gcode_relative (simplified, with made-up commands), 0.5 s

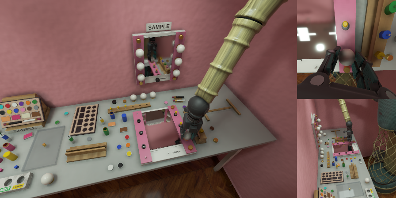R 496 -233 879, -1 0 -100, -56 -83 0, 44. Camera 255 126 1541, 62 -32 -72, -46 -89 0

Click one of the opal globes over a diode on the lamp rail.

G91 G1 X0.3 Y0.3 Z-17.0 A-0.1 B0.0 C5.4 S35.0
